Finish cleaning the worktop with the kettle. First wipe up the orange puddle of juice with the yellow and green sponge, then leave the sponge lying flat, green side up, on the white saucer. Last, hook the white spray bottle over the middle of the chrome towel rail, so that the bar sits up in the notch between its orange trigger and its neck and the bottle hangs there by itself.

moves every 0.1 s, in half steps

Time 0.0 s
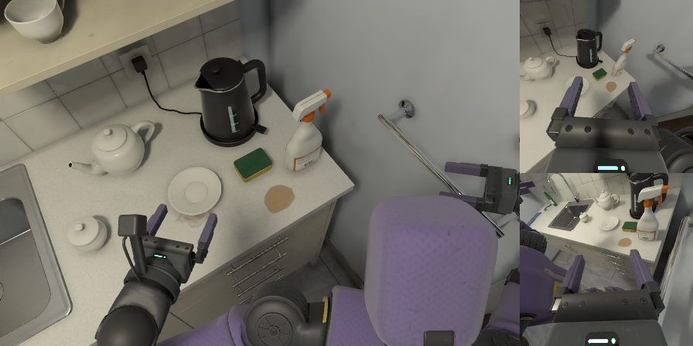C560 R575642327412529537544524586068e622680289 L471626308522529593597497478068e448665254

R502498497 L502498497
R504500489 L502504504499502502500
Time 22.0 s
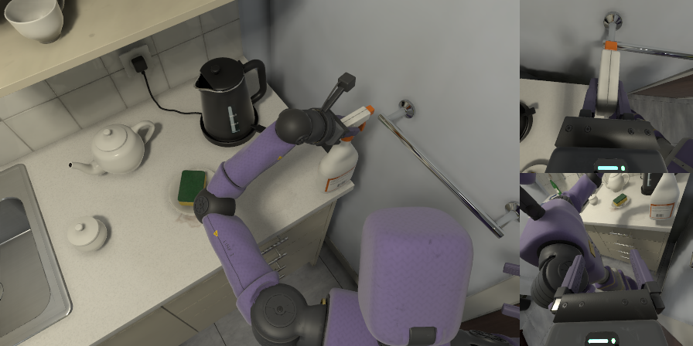C560 R594655285412529537544524586068e633696261 L547660370569558542552500415024e473665327

L570492430
L570492430
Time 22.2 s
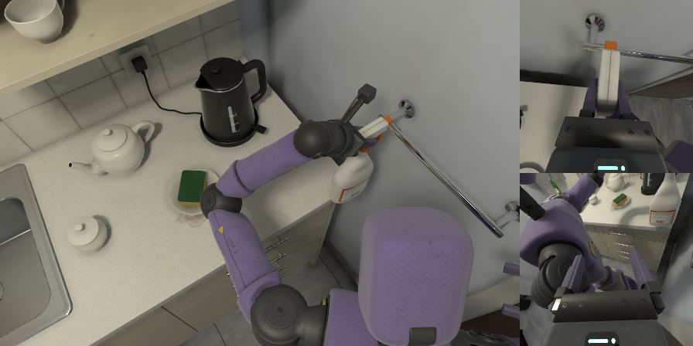C560 R594655285412529537544524586068e633696261 L555660362569558542552500415024e476664328

L569490432
L569490432
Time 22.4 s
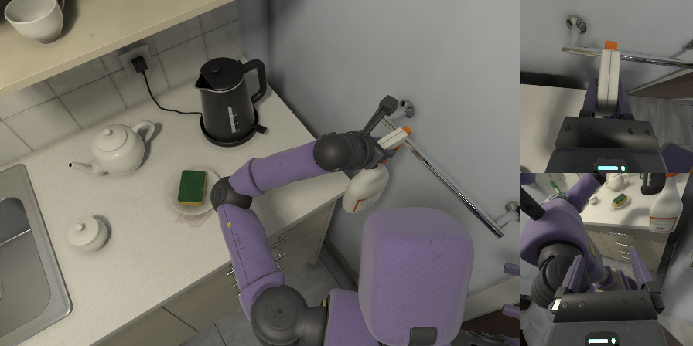C560 R594655285412529537544524586068e633696261 L563659355569558542552500415024e482662331

L566492432
L558494437501500498500
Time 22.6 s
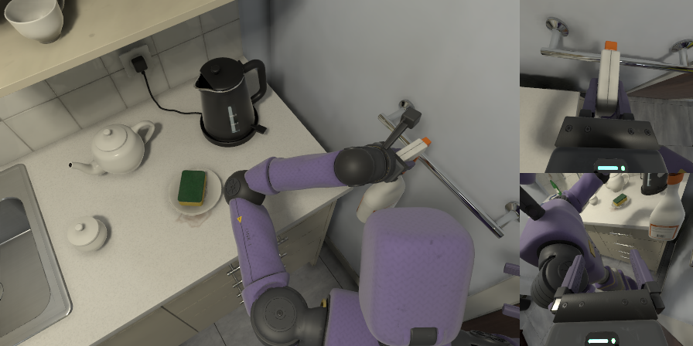C560 R594655285412529537544524586068e633696261 L571659348569558543552500415024e488660333

L542492453
L525492470
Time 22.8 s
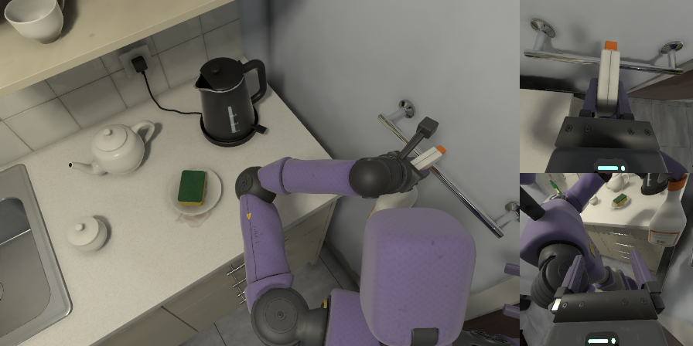C560 R594655285412529537544524586068e633696261 L575659343570558543553500415024e494659334

L508496486
L499496495
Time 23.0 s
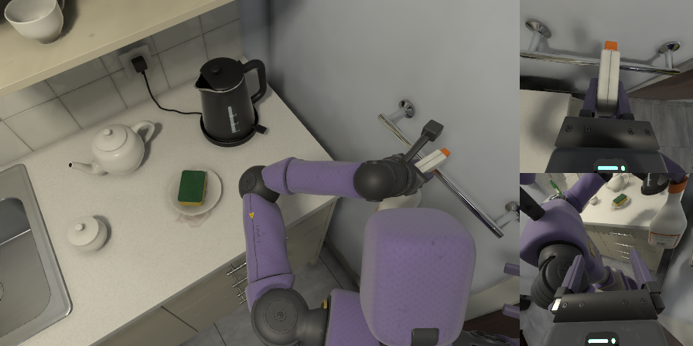C560 R594655285412529537544524586068e633696261 L576659343570558543552500415024e495658334

hold
hold
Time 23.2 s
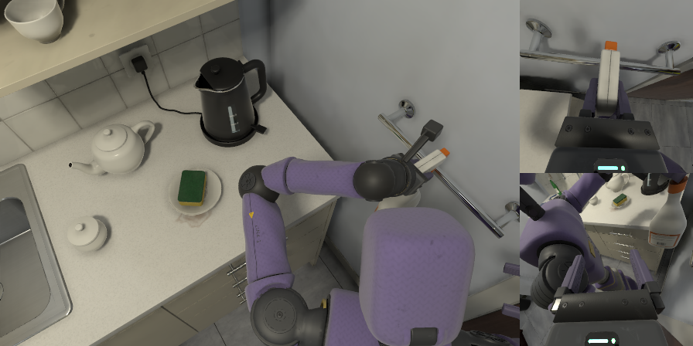C560 R594655285412529537544524586068e633696262 L576659343570558543552500415024e495658334

hold
L506494501
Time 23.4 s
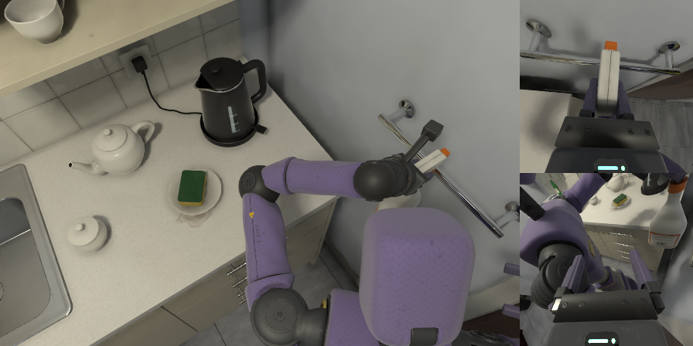C560 R594655285412529537544524586068e633696261 L576659343569558543552500415024e495658334

L517494510
L526496515
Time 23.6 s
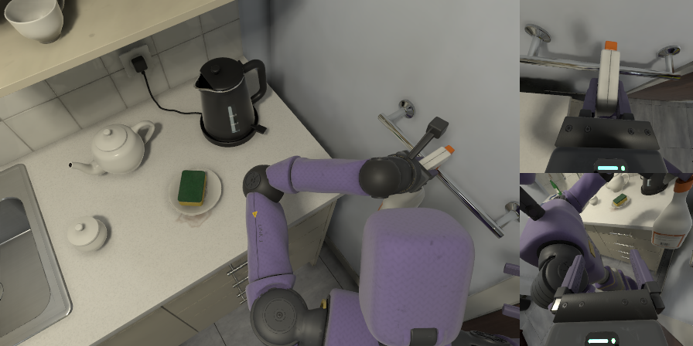C560 R594655285412529537544524586068e633696261 L579659345570557543552500415024e497658334

L527498516
L521504512
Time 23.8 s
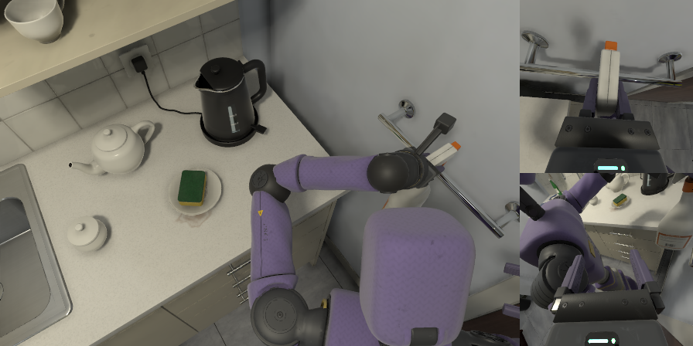C560 R594655285412529537544524586068e633696261 L583659347570557543552500415024e500658334

L512510507
L503516502
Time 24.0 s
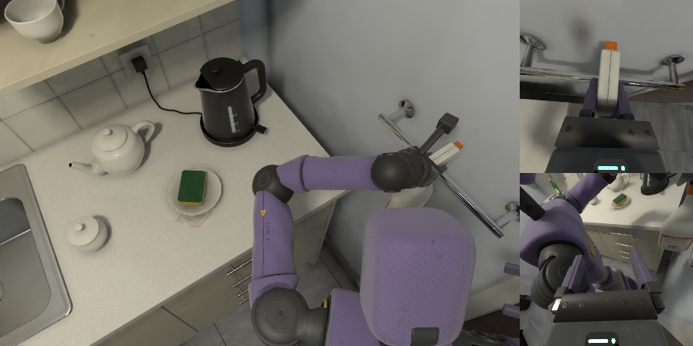C560 R594655285412529537544524586068e633696261 L585661348570557543552500415024e502659335

L498520499
L497520498502500497500
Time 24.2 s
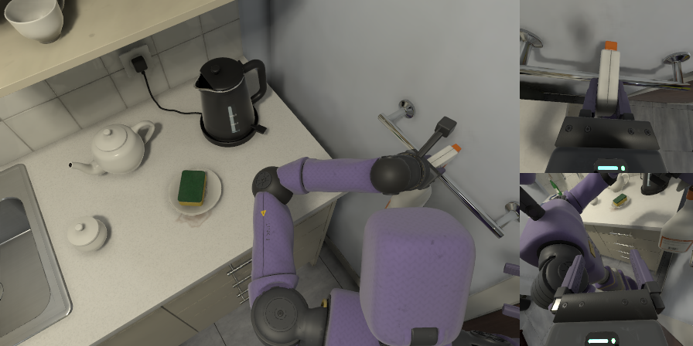C560 R594655285412529537544524586068e633696261 L585664348570557543552500415024e502661335

L495518497504498493500
L496516495506500490500
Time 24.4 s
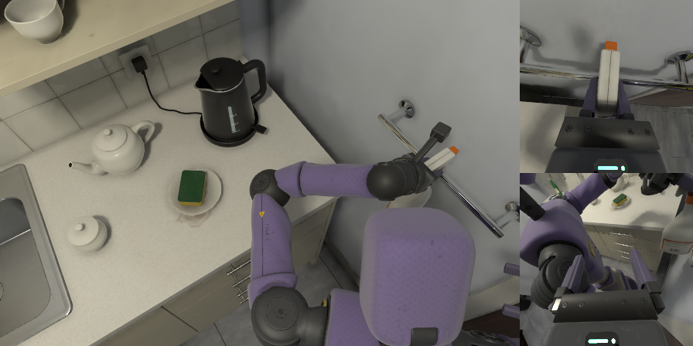C560 R594655285412529537544524586068e633696261 L585667348572553545553500415023e500664335

L496516495508500486500
L495512497508500486500
